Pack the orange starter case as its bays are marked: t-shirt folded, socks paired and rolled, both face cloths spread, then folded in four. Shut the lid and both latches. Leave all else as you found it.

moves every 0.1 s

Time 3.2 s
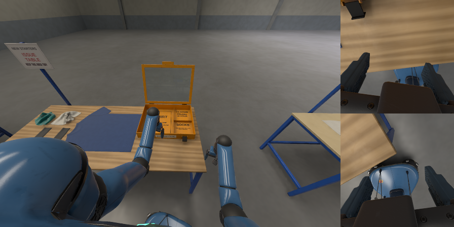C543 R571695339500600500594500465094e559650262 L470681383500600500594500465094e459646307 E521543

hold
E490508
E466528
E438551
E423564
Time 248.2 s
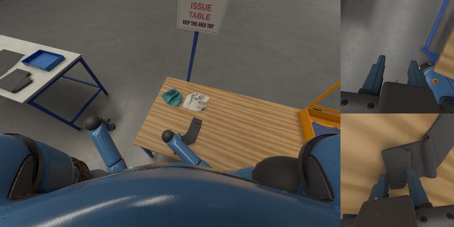C560 R515716313536592514586461533036e550653248 L396680327485593532597521485042e445653245 E500560

R495506497501500496500
R498507499501500497500
R500508500501500497500
R502508501501500497500
R503507501501500497500
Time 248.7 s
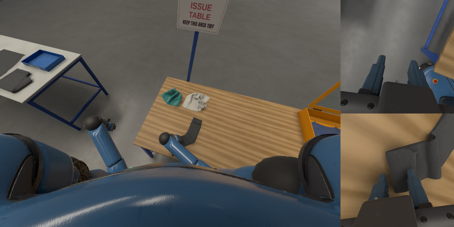C560 R514720312542589516584455532036e548653250 L396680327485593532597521485042e445653245 E500560

R502506501501500497500
R502505501
R502503500
R502502500500500500495
R503502501
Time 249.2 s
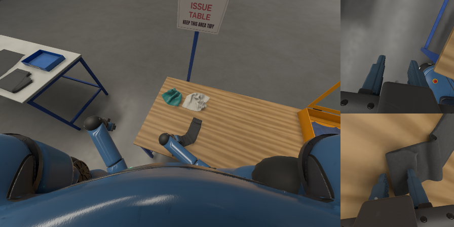C560 R515722313544588517583453532036e547653250 L396680328485593532597521485042e445653245 E500560

R503502501500500500490
R504503501
R503502501500500500494
R503501501
R502501501
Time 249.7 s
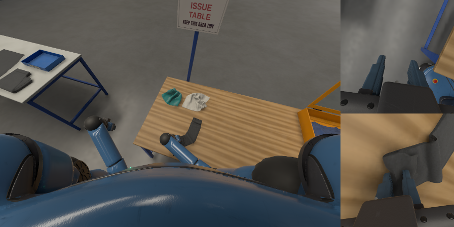C560 R516723313543589517583454532020e548653250 L396680327485593532597521485042e445653245 E500560

R501501500501500499497
R500501500501500499493
R500500500500500500500
R501500501
hold
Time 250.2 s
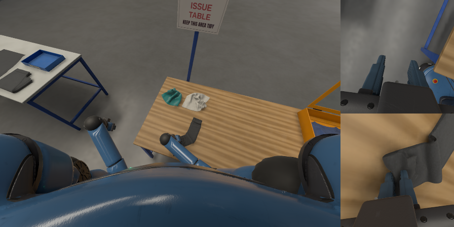C560 R517723313544588517582453531014e548653250 L396680327485593532597521485042e445653245 E500560

hold
R500500500500500500493
hold
hold
hold
R501500500
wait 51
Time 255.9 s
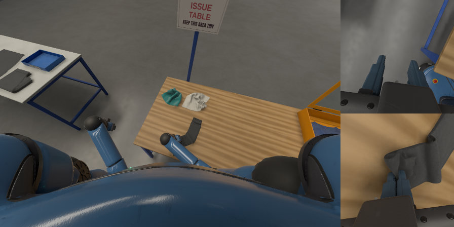C560 R517723313544588517582453531007e548653250 L396680327485593532597521485042e445653245 E500560

R501496500498499505500
R501492501497499509500
R502491501496499511500
R503491501495498511500
R503491502495498512500
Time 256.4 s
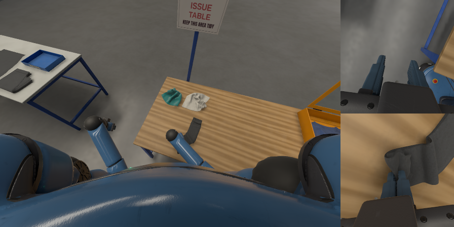C560 R518719314530595512588468536006e552653246 L396680327485593532597521485042e445653245 E500560

R503491502495498512500
R503491502495498513500
R504492502494498514500
R505492502493498515500
R506492503493497515500
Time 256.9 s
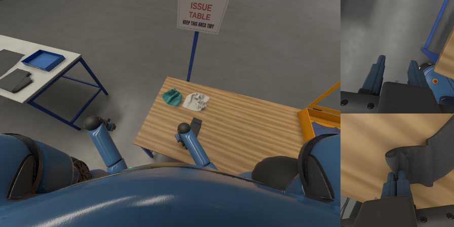C560 R520715315503600502591496541006e554653242 L396680328485593532597521485042e445653245 E500560

R506492503493497516500
R506493503492497516500
R506495504492497515500
R506496504492497515500
R506498503492497514500
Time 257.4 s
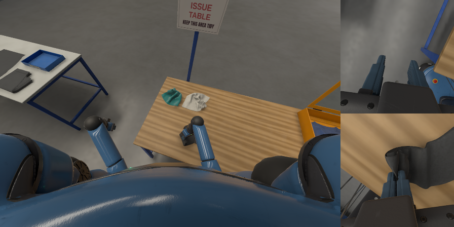C560 R523711317471595485583532545006e552653246 L396680327485593532597521485042e445653245 E500560

R505499503493497513500
R505500503493497512500
R505500503493497512500
R505500502493497512490
R505500503493498512500
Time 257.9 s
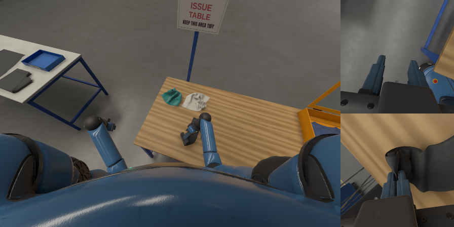C560 R526711319451582471570557543006e552653255 L396680327485593532597521485042e445653245 E500560

R505500503493498511500
R506499503493497511500
R505499503493497510500
R505500503493497509500
R503500501496498506500
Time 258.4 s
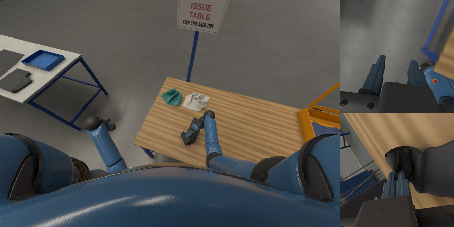C560 R529711320439567459556574538005e554651267 L396680327485593532597521485042e445653245 E500560

hold
hold
hold
hold
hold
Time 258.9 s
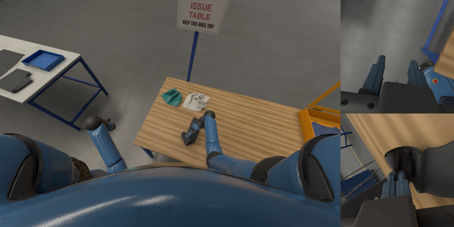C560 R529711320438567458555574538005e555651268 L396680328485593532597521485042e445653245 E500560

R500501500
hold
hold
hold
R499505499499500502500
R499509499497500503500
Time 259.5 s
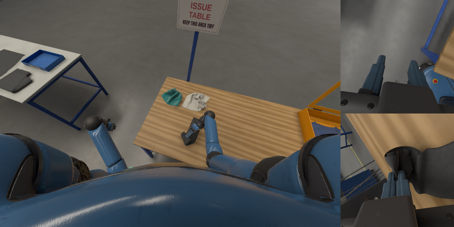C560 R529712320438567458555575538005e555651269 L396680328485593532597521485042e445653245 E500560

R500510500497501503500
R500509500498501503500
R500506500499500502500
R500504500
R501502501
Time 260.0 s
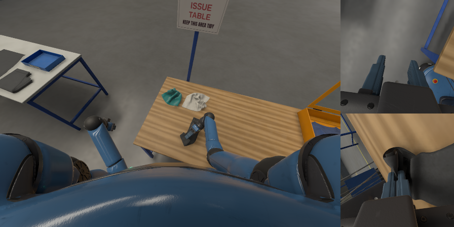C560 R529717320435562456551579534005e556649273 L396680327485593532597521485042e445653245 E500560

R503500502
R506500503500499500500
R508500504501499499500
R508499505501499498500
R508500504501499498500
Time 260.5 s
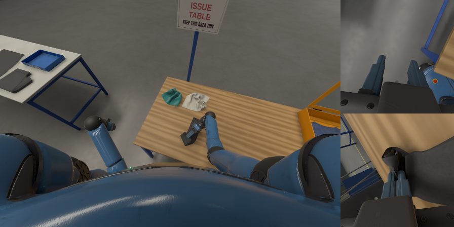C560 R532717322436563456552577536005e557649275 L396680327485593532597521485042e445653245 E500560

R507500503501499499500
R506501503501499499500
R505501503501499499500
R505502503501499499500
R505503503501499499500
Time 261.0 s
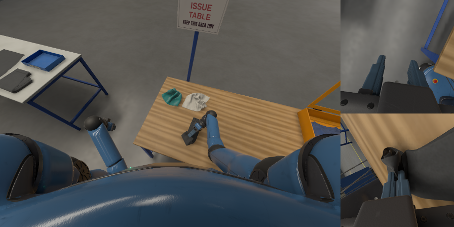C560 R535717323438565456553576538005e557648277 L396680327485593532597521485042e445653245 E500560

R505503502
R503501501500500499500
hold
hold
hold
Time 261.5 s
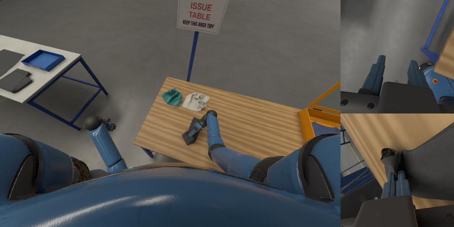C560 R536718324440567456554575539005e558648278 L396680327485593532597521485042e445653245 E500560

R503502501501499499500
R505504503502498499500
R504504503
R503503503501499499510
R502501501500499499504
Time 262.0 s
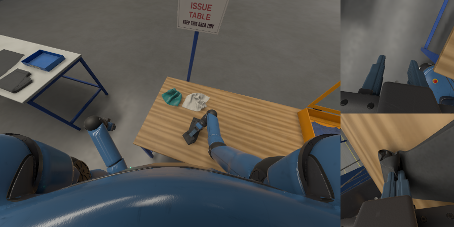C560 R538720325441568456554573541005e558647280 L396680327485593532597521485042e445653245 E500560

R501499500500500500513
R500499500
R500498500501500500515
R502496501501500499500
R504495502
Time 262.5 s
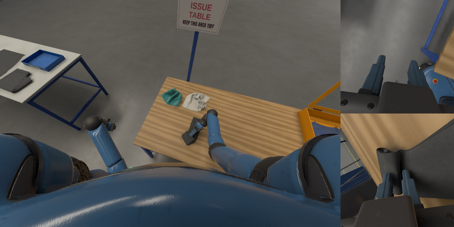C560 R539719326442569457555572542020e558647279 L396680327485593532597521485042e445653245 E500560

R506494505501500498500
R507493506502500497500
R506493504503500496500
R505494503504500495504
R502493502504500494500
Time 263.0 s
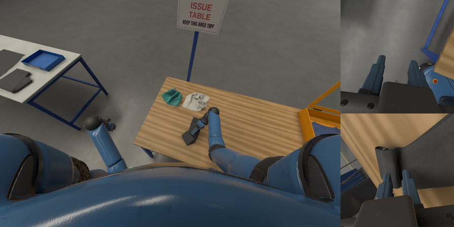C560 R542715328446574460559567545020e558648277 L396680327485593532597521485042e445653245 E500560

R500493500505500493507
R499493498506500492500
R498493498507501490504
R497492498509501488500
R496492497510501487503
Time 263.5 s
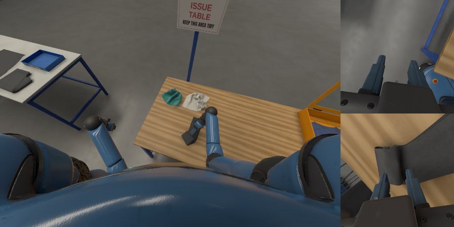C560 R541711327463589473571546553034e554651266 L396680327485593532597521485042e445653245 E500560

R496494497510501487500
R496495497510501487500
R496496497509501486500
R496498497509501486504
R495499497509502487500
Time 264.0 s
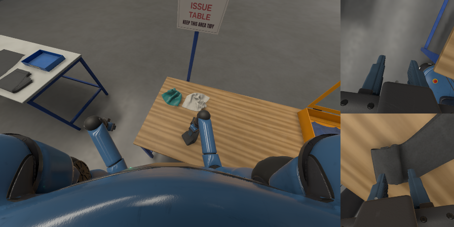C560 R539709326485598489580519557038e551653253 L396680327485593532597521485042e445653245 E500560

R495500496509502488500
R494500495509502488500
R493501495509502487503
R491502495509502487500
R491503494508502487500
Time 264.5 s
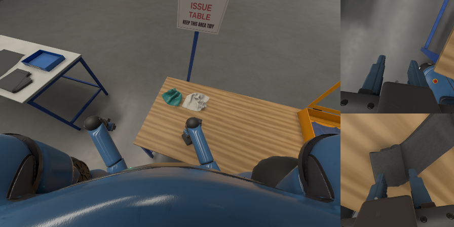C560 R535709323512599508583486554041e552653243 L396680328485593532597521485042e445653245 E500560

R491504493508503487500
R490504494508503488500
R494502496505501492500
hold
R500500500
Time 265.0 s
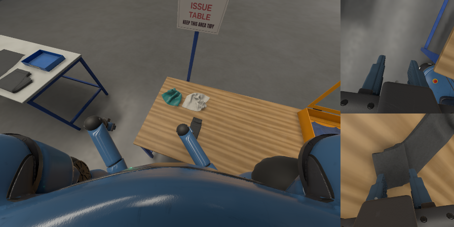C560 R532711321527595516581469549041e554653241 L397680328485593532597521485042e445653245 E500560

hold
hold
hold
R499500500 B499498501
R498500501500501500500 B499497503
B498496504
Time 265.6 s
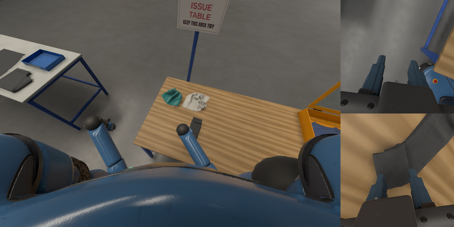C560 R532711321527595516582469549041e554653242 L397680327485593532597521485042e445653245 E500560

R499500501 B498495504
R498500501500501500500 B498494504
R497499501 B498493506
R496500502500501500500 B497492507
R496500502500502500500 B496491507
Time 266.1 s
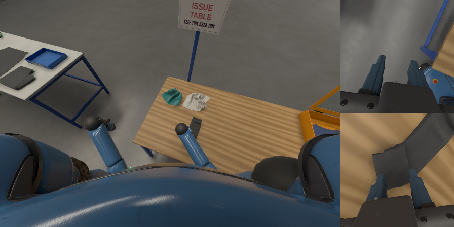C560 R530711322527595516582469548041e554653243 L396680327485593532597521485042e445653244 E500560

R496500502500502500500 B496491508
R496499502500502500500 B496490509
R495499502500502500500 B495488510
R495500503500502500500 B495487510
R495500503500502500500 B495487510
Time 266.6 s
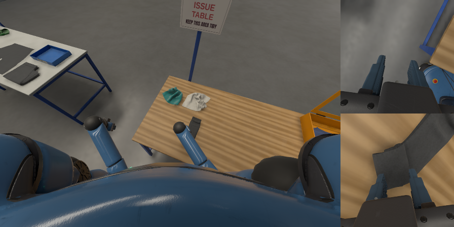C560 R527711324528595514584469544041e552653246 L397680327485593532597521485042e445653245 E500560

R495500503500502501500 B495487511
R494500503500502501500 B495486512
R494500503500502500500 B494486512
R494500504500503500500 B494485512
R494499504500503500500 B494485513
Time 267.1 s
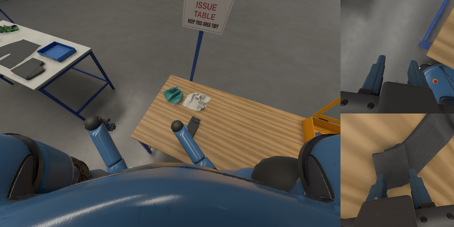C560 R524711325528595513586469540041e550653250 L397680327485593532597521485042e445653245 E500560

R494499504500502500500 B494485513
R494500504500502500500 B494485513
R493500504500503500500 B494484513
R493500504500503500500 B494484513
R494500504500502500500 B494484513
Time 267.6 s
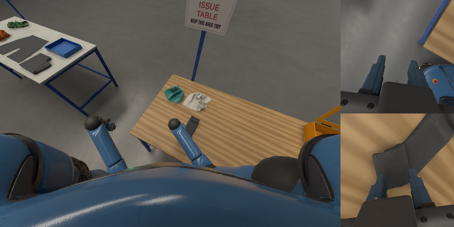C560 R520711328529595512588469536041e547653254 L397680327485593532597521485042e445653245 E500560

R494499504500502500500 B494485513
R494500504500503500500 B494485513
R494500505500503500500 B494485512
R494499505500502500500 B494485512
R495500504500502500500 B494486512
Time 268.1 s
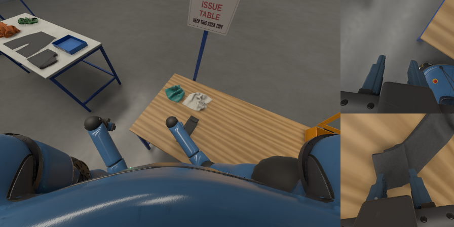C560 R517711330530595510589469532041e544652258 L397680327485593532597521485042e445653245 E500560

R495500504500502500500 B495487511
R495500503500502500500 B495487511
R495500503500502500500 B495488510
R495499504500502500500 B495489510
R496499504500502500500 B496489509
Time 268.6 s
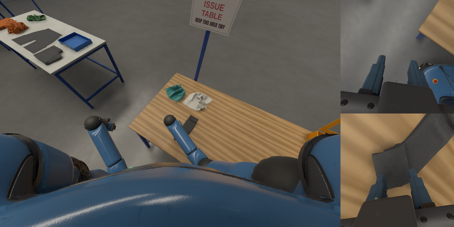C560 R514711332530595509591469528041e542652261 L396680327485593532597521485042e445653245 E500560

R496500503 B496490508
R497500503500501501500 B497491507
R497500503500502501500 B497492507
R497500502 B497493506
R497500502 B497494505
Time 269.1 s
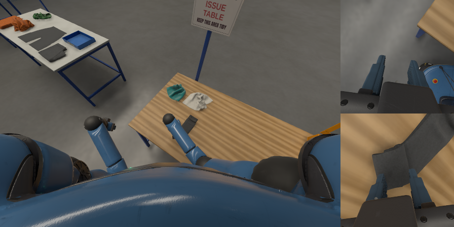C560 R513711334530595508592469526041e540651263 L396680327485593532597521485042e445653245 E500560

B498495504
R499499501500501500500 B499496503
B499497502
R499500501 B499498502
hold
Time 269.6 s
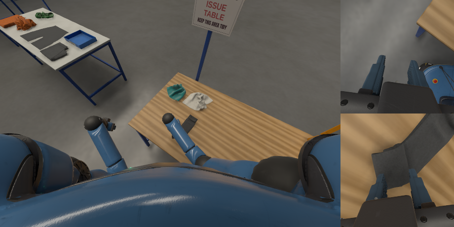C560 R512711334530595508592469525041e540651264 L396680327485593532597521485042e445653245 E500560

hold
hold
R494504498501503498503
R489508497501505496504
R489510497501505495500
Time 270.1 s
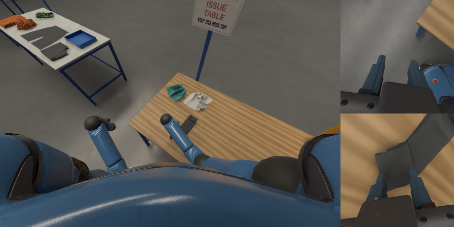C560 R510712334532594508592467522041e538650265 L396680328485593532597521485042e445653245 E500560

R490509497501505495505
R493508497501504496500
R496508498501503496500
R498508499501501496500
R500508500500500497500
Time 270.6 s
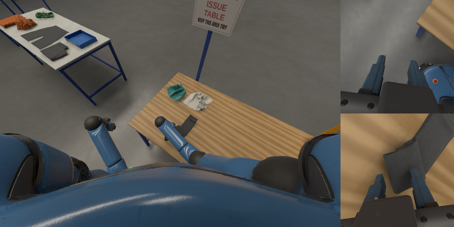C560 R506717333542591507590458515046e533649269 L396680327485593532597521485042e445653245 E500560

R502508500500500497500
R503507501501500497500
R503506500501500497500
R503504500
R503503500
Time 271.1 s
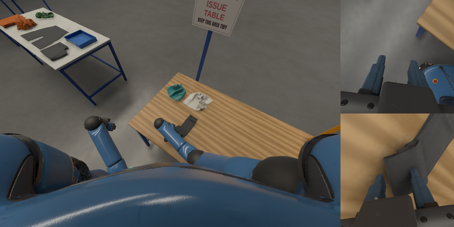C560 R507721333546588508587453514046e531648270 L396680327485593532597521485042e445653245 E500560

R503503500500500500494
R503503500
R504503500500500500487
R505504501
R506504501500500499479
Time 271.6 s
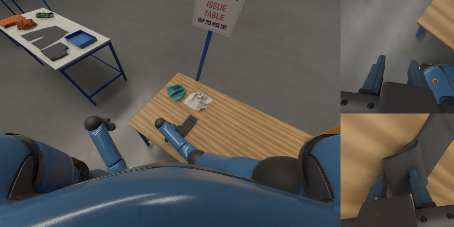C560 R509722333546589508588454514035e532648270 L397680328485593533597521485042e445653245 E500560

R504502501
R503502500
hold
R501501500500500500491
R502501500
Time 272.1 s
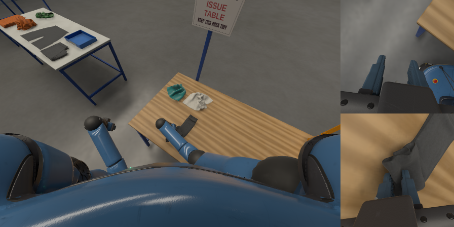C560 R510723333546588508587453514017e532648270 L397680328485593533597521485042e445653245 E500560

hold
hold
R500500500500500500492
hold
hold
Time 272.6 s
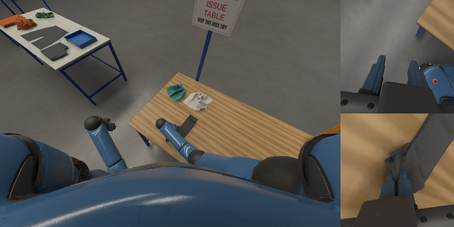C560 R510723333546588508587453514009e532648270 L396680328485593532597521485042e445653245 E500560

hold
R500500500500500500495
R500500500500500500495
hold
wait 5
R495500492
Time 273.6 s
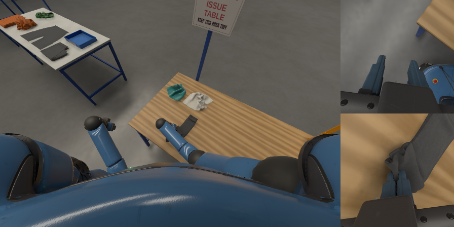C560 R510723333546588508587453514007e532648270 L396680328485593532597521485042e445653245 E500560

R490500484
R488499482499500501500
R488498483499500502500
R490498485499500503500
R492498488499500504500
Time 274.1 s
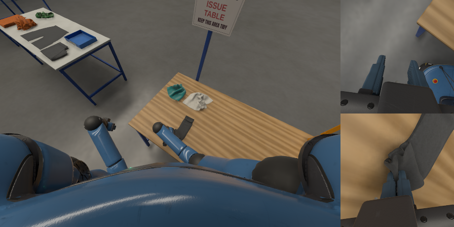C560 R505722326545589507588455514007e533649266 L397680328485593532597521485042e445653245 E500560

R493497490499500504500
R495496491499500503500
R497496493499500504500
R498496496499500505500
R500496499499499506500
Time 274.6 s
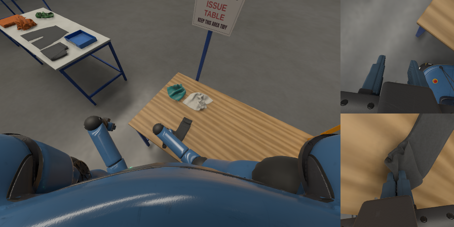C560 R502720321538592506591461515007e536651262 L396680327485593532597521485042e445653245 E500560

R501495500499499508500
R503493501498498510500
R504493501498497511500
R504493501498496513500
R504493502497496515500
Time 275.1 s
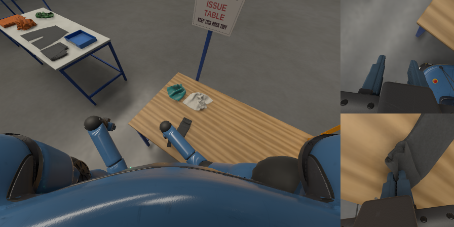C560 R503717321518598504596481521007e543652257 L396680327485593532597521485042e445653245 E500560

R505494502496496515500
R505495502496495514500
R505495502497495514500
R505496502496496514500
R506496502495495514500
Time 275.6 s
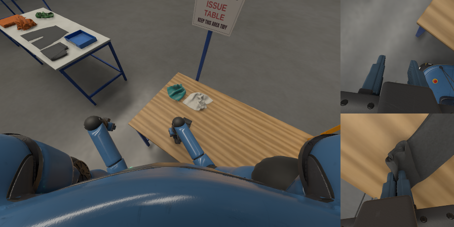C560 R506714322491600497595510529007e548653253 L396680327485593532597521485042e445653245 E500560

R506496503495495514500
R506497503495495515500
R506497503495494515500
R507497503495494514500
R507498503494494513500
